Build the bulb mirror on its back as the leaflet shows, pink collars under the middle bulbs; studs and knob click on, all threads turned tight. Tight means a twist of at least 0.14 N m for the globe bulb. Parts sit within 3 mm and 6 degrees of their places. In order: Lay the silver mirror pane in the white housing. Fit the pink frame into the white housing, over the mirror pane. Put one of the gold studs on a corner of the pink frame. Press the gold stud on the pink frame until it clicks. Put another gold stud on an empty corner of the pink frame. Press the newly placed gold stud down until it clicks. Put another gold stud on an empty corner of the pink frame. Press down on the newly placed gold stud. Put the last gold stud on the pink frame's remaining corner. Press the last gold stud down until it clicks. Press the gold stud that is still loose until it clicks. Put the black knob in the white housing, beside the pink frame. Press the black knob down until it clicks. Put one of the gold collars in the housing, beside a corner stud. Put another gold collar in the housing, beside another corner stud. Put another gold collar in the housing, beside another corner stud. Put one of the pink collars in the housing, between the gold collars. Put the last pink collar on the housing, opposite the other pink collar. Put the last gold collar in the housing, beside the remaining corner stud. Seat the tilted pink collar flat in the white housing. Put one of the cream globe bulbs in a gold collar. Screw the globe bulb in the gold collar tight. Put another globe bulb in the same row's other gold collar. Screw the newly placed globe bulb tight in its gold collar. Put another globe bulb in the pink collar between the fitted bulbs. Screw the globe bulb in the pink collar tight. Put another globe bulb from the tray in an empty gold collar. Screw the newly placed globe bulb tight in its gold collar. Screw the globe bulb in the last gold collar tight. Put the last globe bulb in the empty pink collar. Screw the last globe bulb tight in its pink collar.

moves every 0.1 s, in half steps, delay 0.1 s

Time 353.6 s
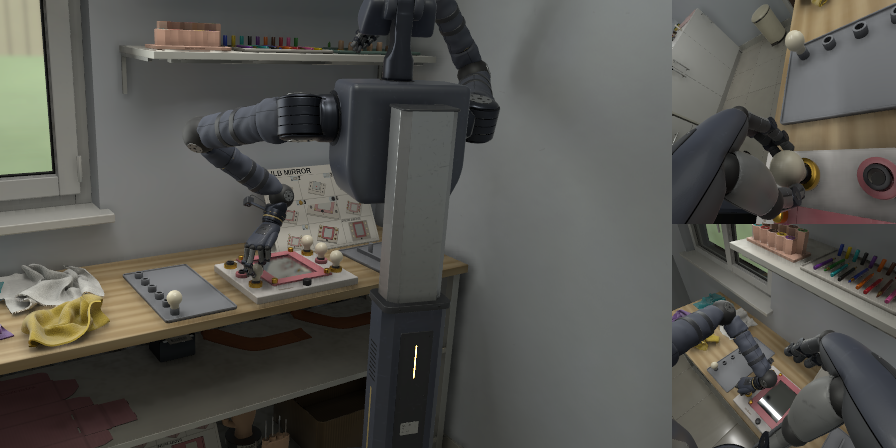C517 R525516703474587458415500553096t515488623i521606624m504606625r487607622l472604602e601535744 L451672692500600500545500589034t515478625i524429625m506429626r491460558l478461553e415576679

L498500499500386500500r499500503l501500503
L500498500501386498500r500501503
L500500500503388499500r500499505l500501503e465496427
L500500500502388501500r500499504l500501502
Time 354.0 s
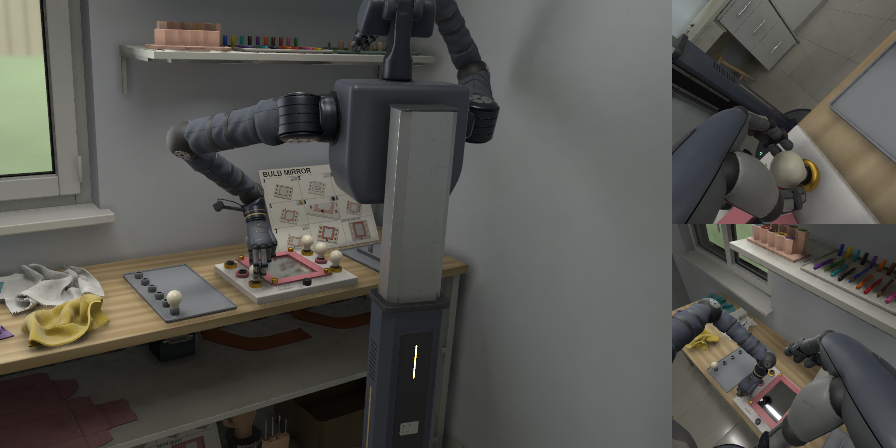C517 R525516703474587458415500553096t515488623i521606624m504606625r487607622l472604602e601535744 L450672692500600500453500588042t515482625i524425625m506425626r490461561l479461556e408578666

L500500500500388500500l500500502
L499500497501388498500r500500502e473486411
L498500499503386499500t500495500i500505500m500506500r500500502l500499502
L500498500503386499500
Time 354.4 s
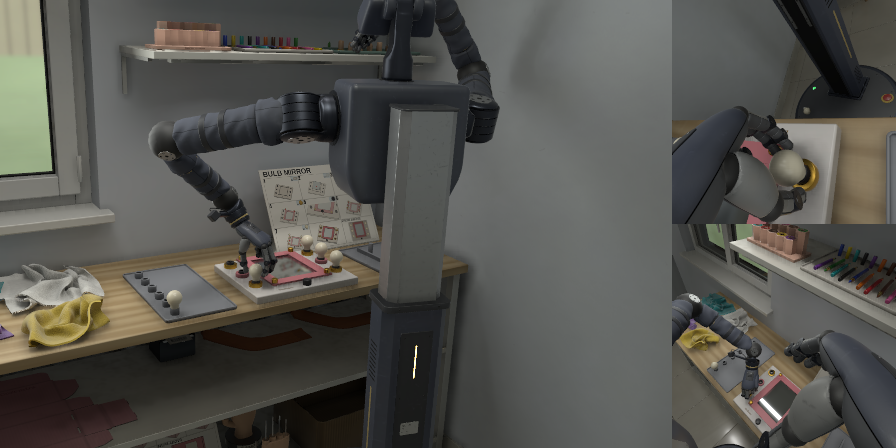C517 R525516703474587458415500553096t515488623i521606624m504606625r487607622l472604602e601535744 L450673692500600499406500533042t515482625i524425625m506425626r490460565l479461558e402576649

L501498498501408498500t500495500i500505500
L501498498501444498500t500493498m500503498r500500499
L502500501502500501500t501484496i499507498m500508497r500500497l501500498e499494502
L501500503502562501500t501483496i499508498m500508497e504508543
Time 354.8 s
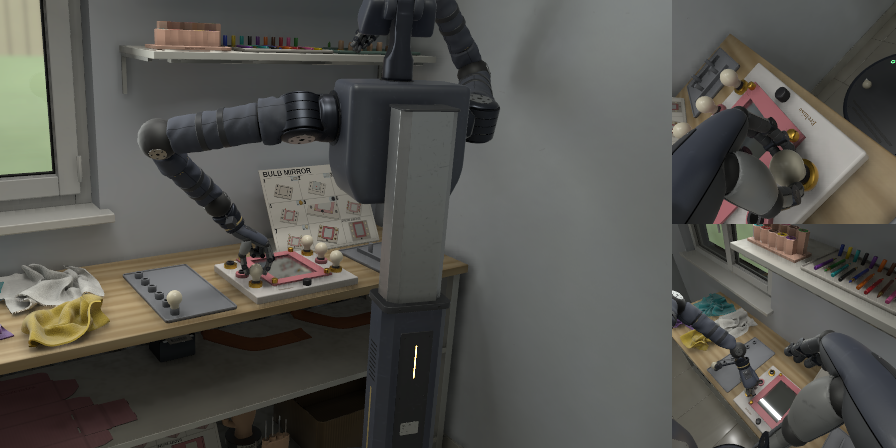C517 R525516703474587458415500553096t515488623i521606624m504606625r487607622l472604602e601535744 L450672692500600500405500468032t515476624i524429626m506429626r490460566l478461559e399573635

L501500503500600500500t501484496i499508498m500509497r500500497l501500497
L502498501500612500500r500500497e518522586
L502498501500614500500t500483495i499510498m500510497r500500497l500500498
L502498501500614500500t500484496i499509498r500500497l500500498e528512592
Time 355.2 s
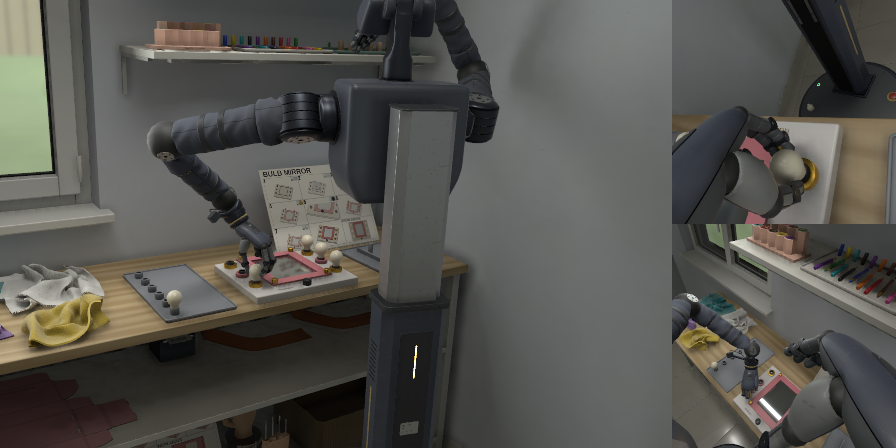C517 R524516703474587458415500553096t515488623i521606624m504606625r487607622l472604602e601535744 L450673692500600501408500539029t517474624i524430625m506430625r490460562l479460556e401576647

L503498499499616502500t498485496m500509497r500500497l500500498
L501498498499616502500t496486496i499508498m500507498l500499498e535504585
L499498497497614501500t493488497i499506499m501506499r500499498l500499498
L502498501500612500500t491490498i499504500m501505499l500499498e535494569
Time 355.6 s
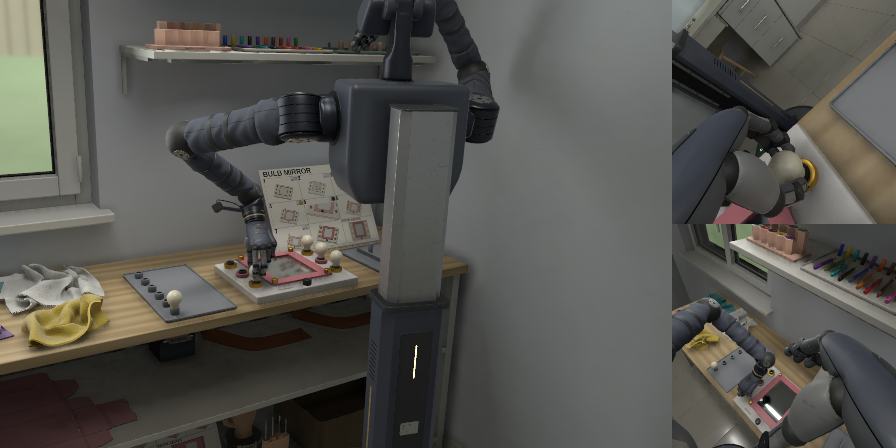C517 R525516703474587458415500553096t515488623i521606624m504606625r487607622l472604602e601535744 L450673692500600501470500595027t521474624i524432625m505431625r491460559l479460553e408578666

L506496501500614500500t490492498i500501500r499499498l500499498
L510496499499614502500t491496499i500499500m500503499r499499499
L511496497499594502500t496498499m500502499
L508496495500558500500t502499500i500501500m499500500r501500501l500501501
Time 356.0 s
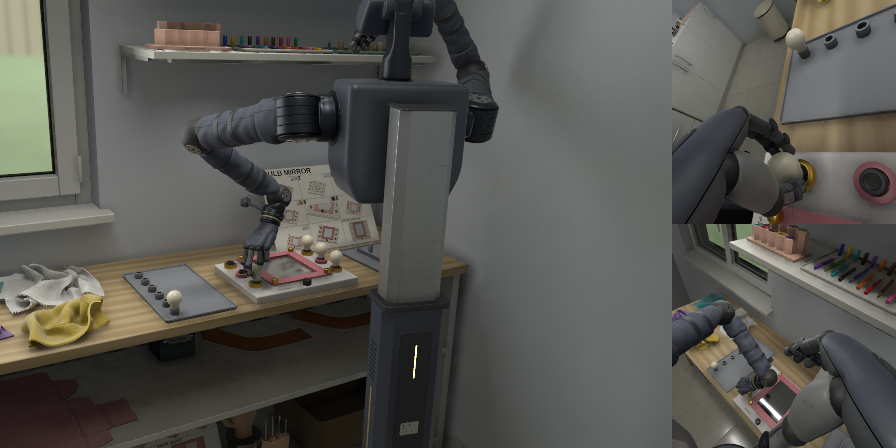C517 R524516703474587458415500553096t515488623i521606624m504606625r487607622l472604602e601535744 L450673693500600500550500586028t519474624i524432625m506430626r490459557l478459551e415577678

L502496497500526500500t503499500i500501500m500499500
L501498498500508500500t502500500i500500499m500497500
Lt500501500i500498500m500496500
Lt498504500i500495500m500495500r500501502l501500502
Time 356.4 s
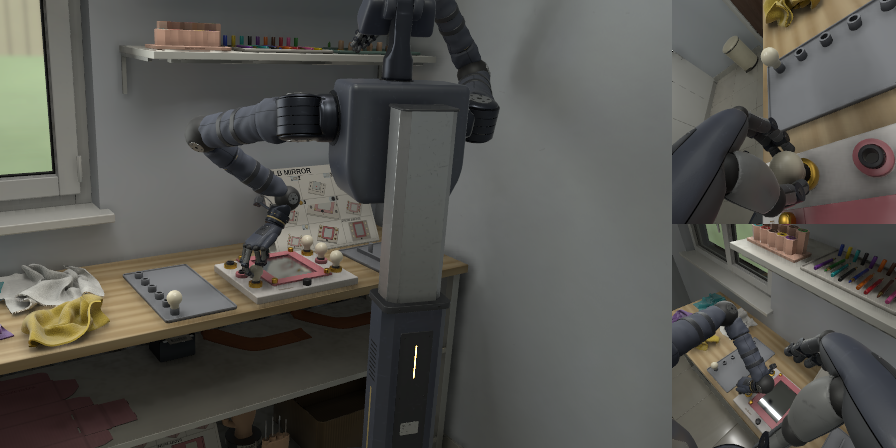C517 R524516703474587458415500553096t515488623i521606624m504606625r487607622l472604602e601535744 L450673692500600500566500575032t521476625i524431625m506428626r491459558l478460552e416576681

L501498498t495505499i500494500r499501502l501501504
Li500496500r499499504l500501503
L498500499500494500500t496502500r499500504
L498502499500456500500r500501503l500500502
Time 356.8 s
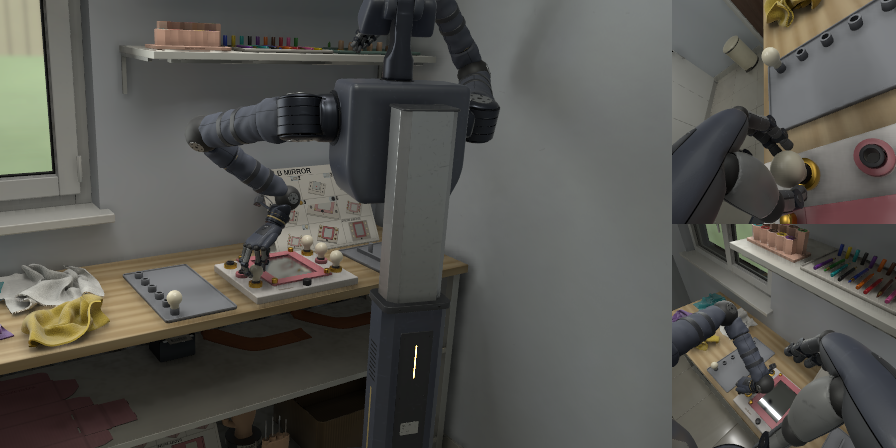C517 R525516703474587458415500553096t515488623i521606624m504606625r487607622l472604602e601535744 L451672692500600500566500575041t517481624i524425625m506424626r490460560l479460555e416576681

L500502500500412500500m500501499r500501503e482506472
L500500500500390500500
L500500500500390500500t499497500i500503500m501504500r500499503l501500503
L498500499500420500500t500495500i500504500m501505500
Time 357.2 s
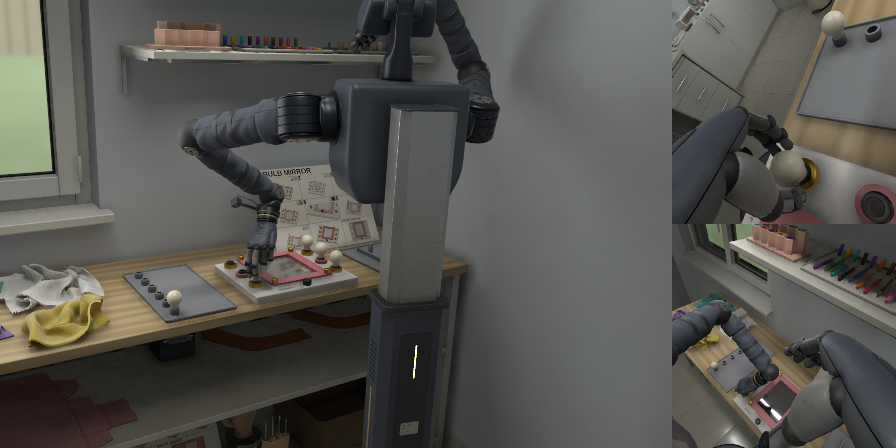C517 R525516703474587458415500553096t515488623i521606624m504606625r487607622l472604602e601535744 L451673692500600500516500599042t515482624i524425625m506425625r490460564l478461557e413577675

L498500499501458498500t500495500i500504500m500505500r500500501
Lt500496500i500504500m500505500
L502498501500502500500t500499500i500502500m500501500
L502498501500508500500t501489498i499504499m500505498r500500499l500500499e504494509
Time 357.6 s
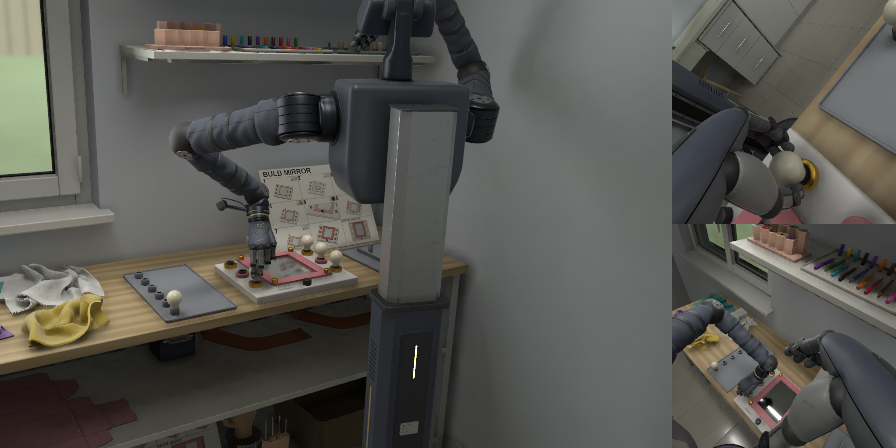C517 R525516703474587458415500553096t515488623i521606624m504606625r487607622l472604602e601535744 L450673692500600500477500597033t515477625i524429625m506429626r490460566l479461560e409578669

L500500500500512500500t502478494i499509498m499510496r500500497l500500497
L500500500500548500500t502476492i498510497m499512495
L501498498500590500500t501476492i499512497m500513495r500500497l501500497e526494546
L501498498500610500500t499474491i499513496m500514495r500500497l501500498
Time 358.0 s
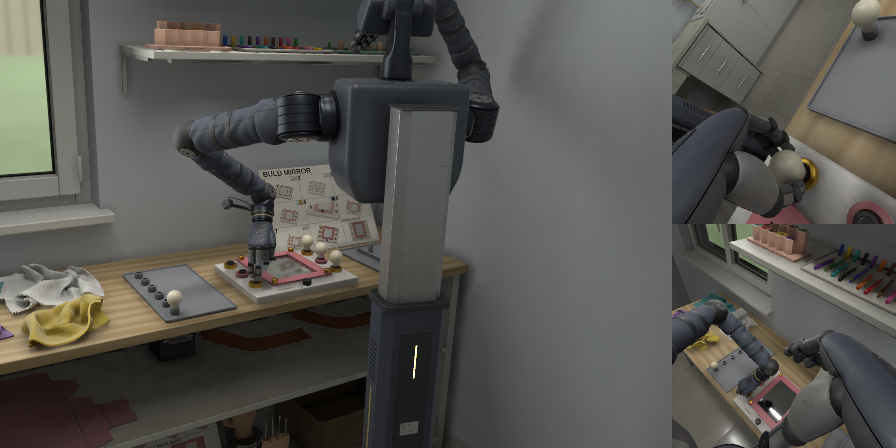C517 R524516703474587458415500553096t515488623i521606624m504606625r487607622l472604602e601535744 L450673692501600500504500600028t519474624i523431625m505431625r490460563l479461557e411578672

L501496498500610500500t495472490i499514496m500515495r500500497l501500498
L501496498499572502500t493470489i498515496m500516494r500500497l500500498
L505496496499528502500t490474490i498512497r500500497l500500498
Lt488480493i499508498m501512495l500500498
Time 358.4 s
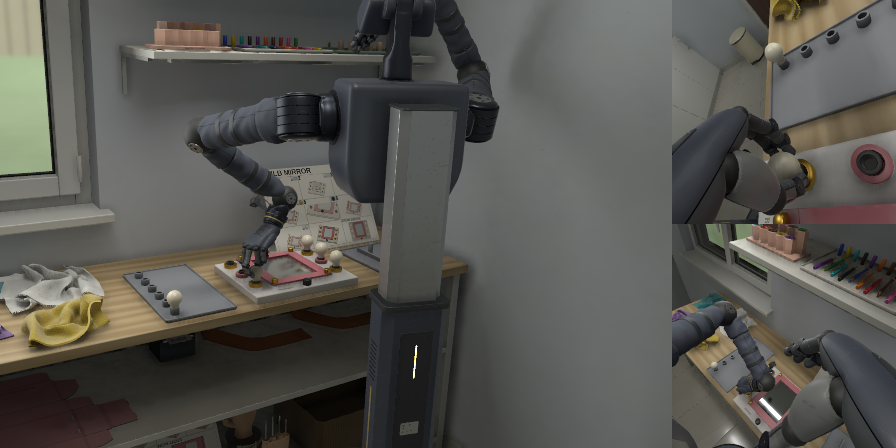C517 R524516703474587458415500553096t515488623i521606624m504606625r487607622l472604602e601535744 L450673693500600500562500579022t524470623i524435624m505432625r490460560l479460554e416576680

L506494494500502500500t486485495i499505499m501510497r500499498l500499498
Lt485491497i499502500m502507498l500499498
L506496494500500500500t492494498i500501499m501505498
L506494494500494500500t496497499i500501499m500502499l500501500
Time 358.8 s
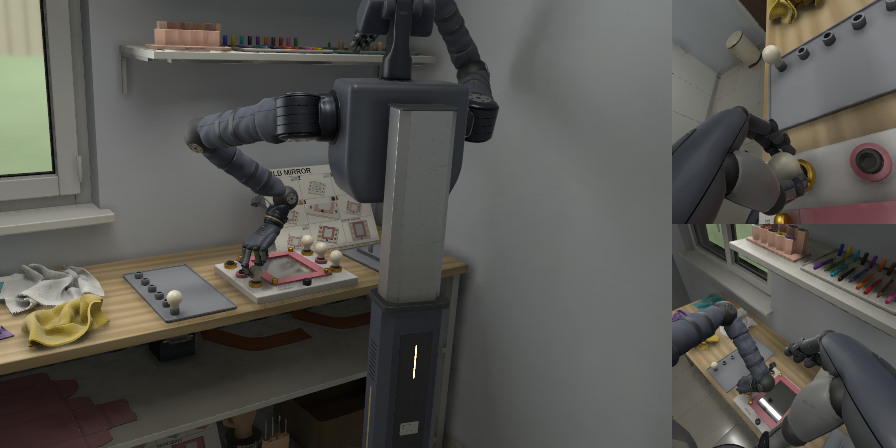C517 R524516703474587458415500553096t515488623i521606624m504606625r487607622l472604602e601535744 L450673693500600500563500578023t523471624i524434625m506431626r491460558l479460552e416576680

L508492495500486500500t501500500i501500500m499500500r500501501l500501501
L506476494500480500500t501501500i500499500m499499500
L508456495500478500500t500502499i500497500m499498499e485474491
L511444497503468499500t499501499i499498499m500497499e482470487
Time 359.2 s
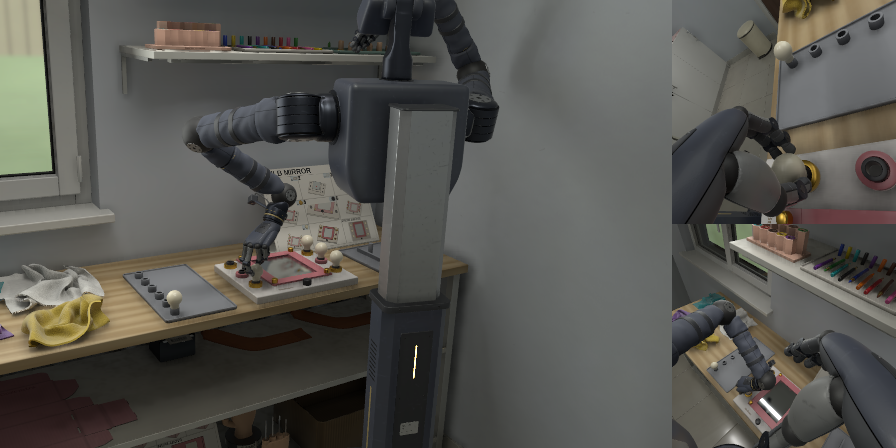C517 R524516703474587458415500553096t515488623i521606624m504606625r487607622l472604602e601535744 L450670692500600500554500584030t525475624i525432625m505429626r491460558l478460553e415576679

L518448497504458500500t496508500i500492500m500493499r500500502l500500503e483476482
L534468498505448503500t494508501i500493501m501495500r499499505
L550492498507442504500t493506501i500495501r500500505
L559506496510438506500i500498501r500499503l500500502
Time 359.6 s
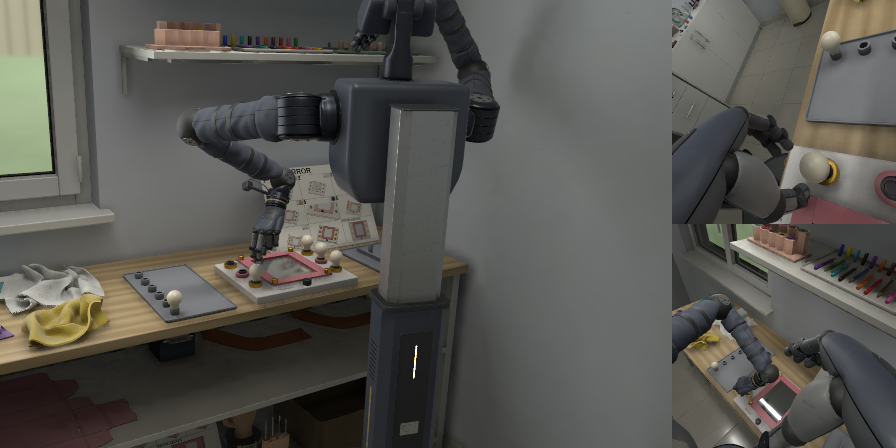C517 R525516703474587458415500553096t515488623i521606624m504606625r487607622l472604602e601535744 L456661692498600503523497597042t520482624i524425625m505423625r490460562l478461555e412571677

L561508495509438508500t497501500r500500502
L564506495509440508500r500500502l500500502
L563508497508440510500e509516508
L561508495506438509500l501500502e511514509
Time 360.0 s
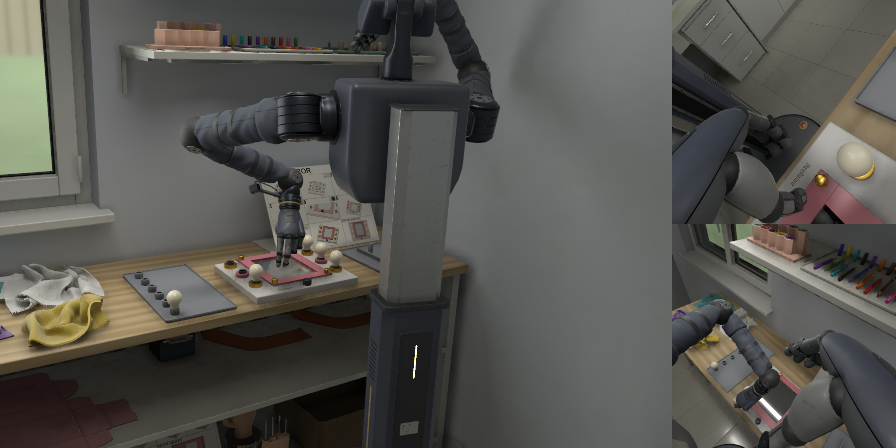C517 R525516703474587458415500553096t515488623i521606624m504606625r487607622l472604602e601535744 L470662691489599507477490597045t516483624i524423626m506423625r490460565l478461557e414576677

L560508497505438510500l501500502
L562508498504438512500
L562508498503438511500t499501500
L562508498501438510500
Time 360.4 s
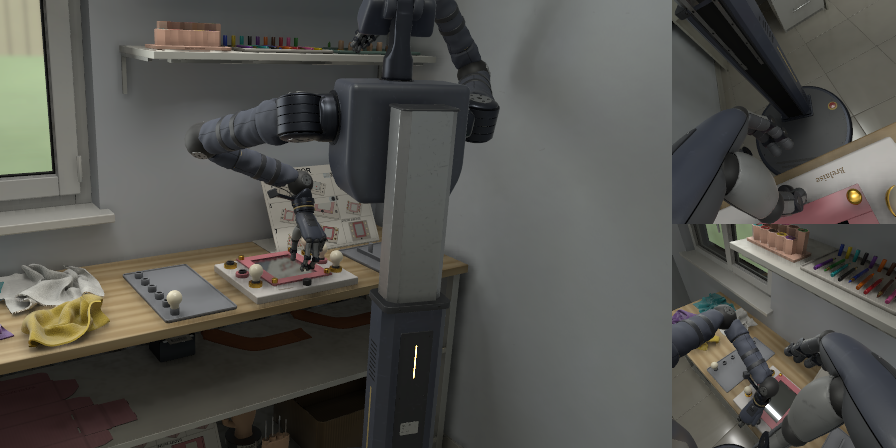C517 R525516703474587458415500553096t515488623i521606624m504606625r487607622l472604602e601535744 L483664691477597503437483575045t516483624i524423626m506423625r490460566l479461559e417580679

L559508499500438512500
L559508499498440511500e519518514
L559508499498440511500
L559508499495438511500
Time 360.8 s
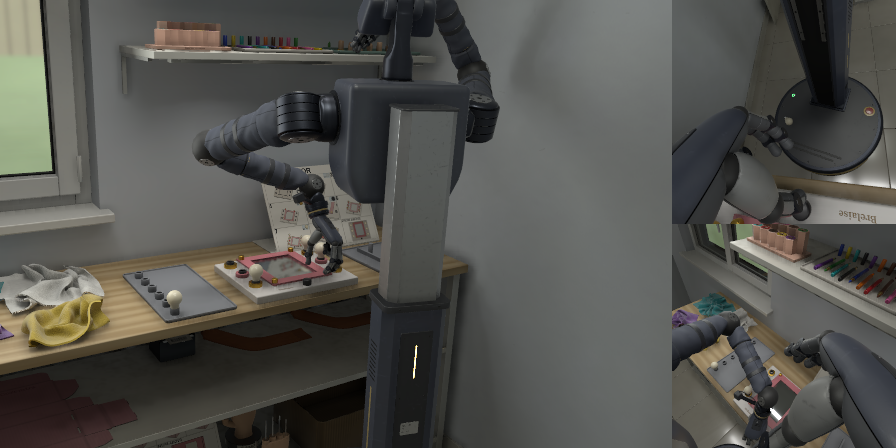C517 R525516703474587458415500553096t515488623i521606624m504606625r487607622l472604602e601535744 L496666690470595490411477540045t515484624i524423626m506423625r490460566l479461559e421585682

L558508501494438510500
L558506501495438509500
L558506501495438509500
L557508500492438509500
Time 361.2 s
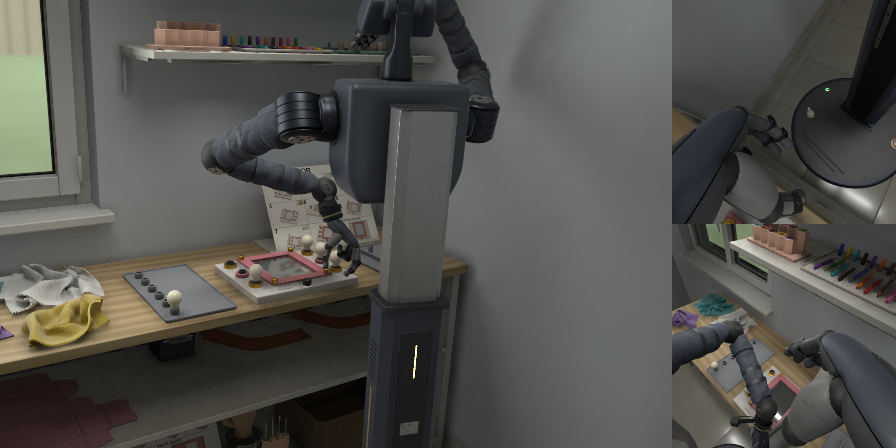C517 R525516703474587458415500553096t515488623i521606624m504606625r487607622l472604602e601535744 L507668689471592474404471502045t515484624i524423626m506423625r490460566l479461559e426591684

L556508501491438506500
L554508500490438505500
L555508499488438504500e525536494
L556512497489438503500e526540488
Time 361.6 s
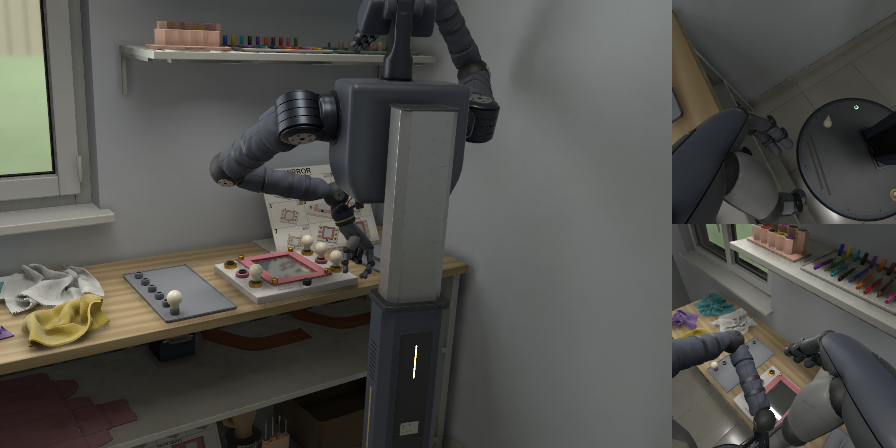C517 R525516703474587458415500553096t515488623i521606624m504606625r487607622l472604602e601535744 L520669689483588456415464461045t515484624i524423626m506423625r490460566l479461559e432599684

L557514495491438499500e527548479
L562520487493438496500
L566528480498440492500
L567540468504452486500
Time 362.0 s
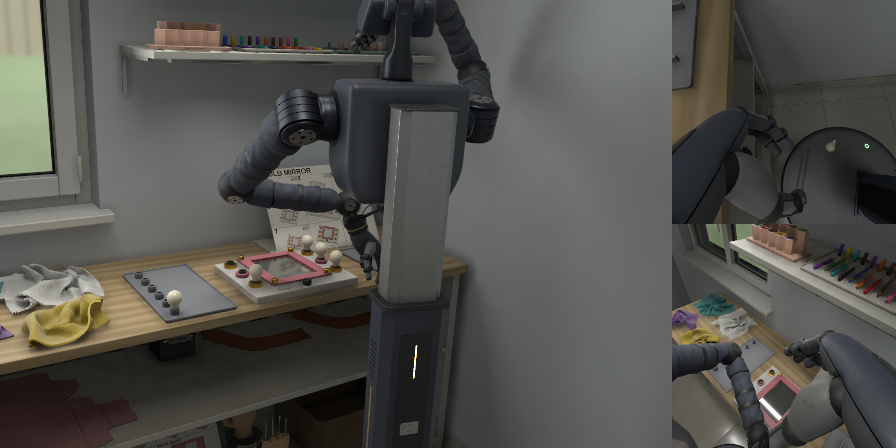C517 R525516703474587458415500553096t515488623i521606624m504606625r487607622l472604602e601535744 L536673687510584447445461426045t515484624i524423626m506423625r490460566l479461559e438610679

L567550459512464484500
L563558452518476483500
L557562448523486481500
L556564447526492481500
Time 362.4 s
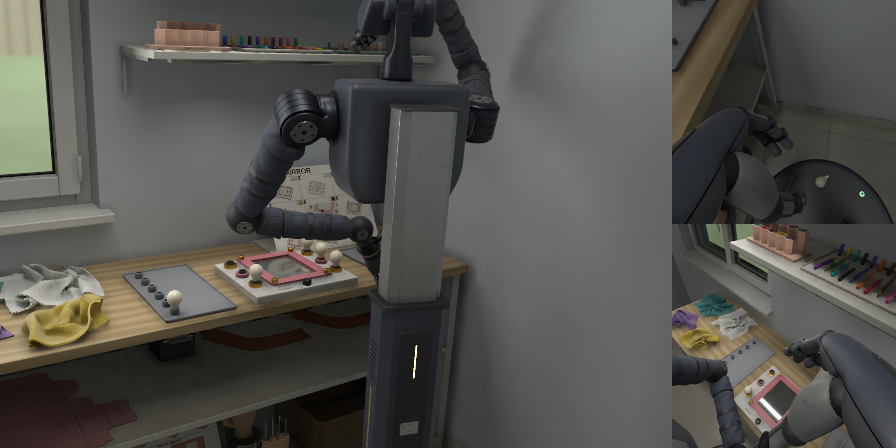C517 R525516703474587458415500553096t515488623i521606624m504606625r487607622l472604602e601535744 L551685678532586460461474412045t515484624i524423626m506423625r490460566l479461559e446625663

L555564445526494481500
L554562446526494481500e547534397
L553562448525494482500e553528394
L543552456523496486500e552520403
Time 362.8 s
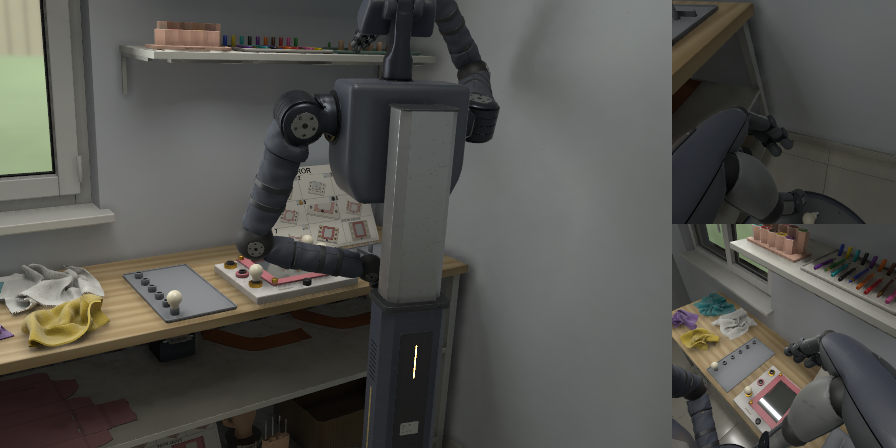C517 R525516703474587458415500553096t515488623i521606624m504606625r487607622l472604602e601535744 L564698668546586479463497407045t515484624i524423626m506423625r490460566l479461559e455634642

L531538465516498489500e545510420
L517522480
L504508493503500499500
L499502502
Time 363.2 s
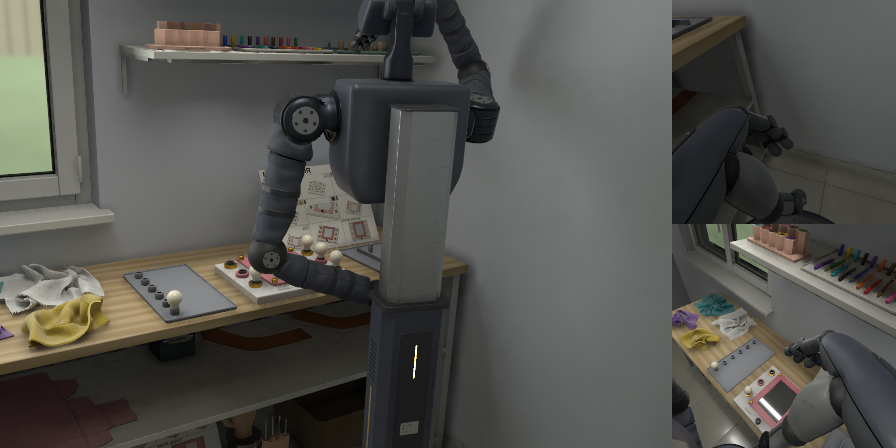C517 R525516703474587458415500553096t515488623i521606624m504606625r487607622l472604602e601535744 L570705662552584487465508407045t515484624i524423626m506423625r490460566l479461559e464637625

hold
hold
R501502498 L499502497
R500508500e500510500 L498508499e498508499
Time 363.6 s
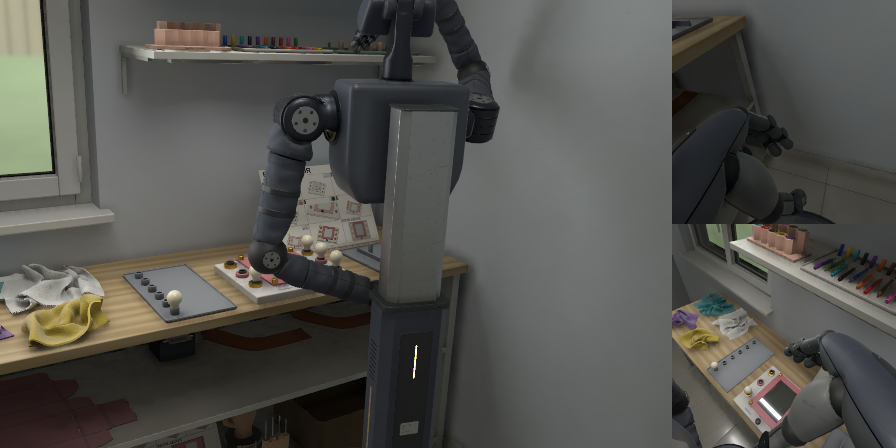C517 R525516703474587458415500553096t515488623i521606624m504606625r487607622l472604602e601535744 L570705662552585488465508407045t515484624i524423626m506423625r490460566l479461559e464637625

R500516500e500518500 L500518500e500518500
R500524500e500524500 L500524500e499526502
R500530500e500530500 L500528500e499530502
R500536500e500536500 L500534500e500536500
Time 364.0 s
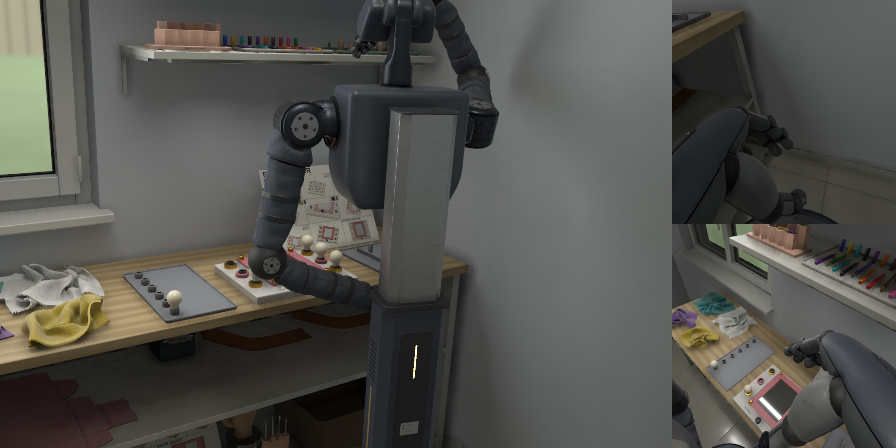C517 R525521703474587458415500553096t515488623i521606624m504606625r487607622l472604602e601538744 L570709662552585488465508407045t515484624i524423626m506423625r490460566l479461559e464640625

R500540500e500540500 L500542500e501540498
R500546500e502546501 L500548500e504542498
R500550500e502548501 L500550500e505542496
R500548500e502546501 L500546500e504542498
